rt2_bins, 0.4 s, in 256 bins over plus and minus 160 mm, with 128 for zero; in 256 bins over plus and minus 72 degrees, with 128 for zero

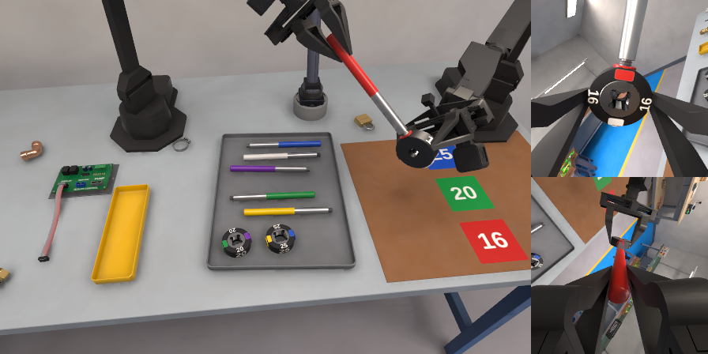R 345 -13 375, 53 59 -60, 14 64 76, 15. L 443 111 256, 74 -68 4, -44 -51 -74, 59. Camera 839 -132 647, -67 -1 -75, 2 100 -2

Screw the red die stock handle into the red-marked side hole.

0 127 127 127 162 190 83 70 128 128 128 128 128 128 65
